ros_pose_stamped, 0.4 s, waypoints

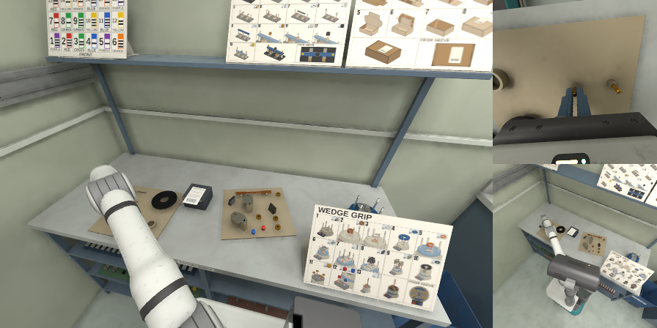R 658 -419 48, -1 0 -100, 100 0 -1, 7. Base. Head -77 36. Camera -57 64 780, 18 -79 -59, -98 -22 0
pose: {position: {x: 0.6578, y: -0.4189, z: 0.0481}, orientation: {x: -0.707, y: -0.708, z: 0.003, w: 0.004}}
gripper: {position: 0.0066}
base: {forward: 0.0000, left: 0.0000, turn_left: 0.000}
head: {pan: -1.350, tilt: 0.625}

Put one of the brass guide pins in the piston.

pose: {position: {x: 0.6488, y: -0.4215, z: 0.1650}, orientation: {x: -0.707, y: -0.707, z: 0.002, w: 0.004}}
gripper: {position: 0.0004}
base: {forward: -0.0001, left: 0.0000, turn_left: 0.000}
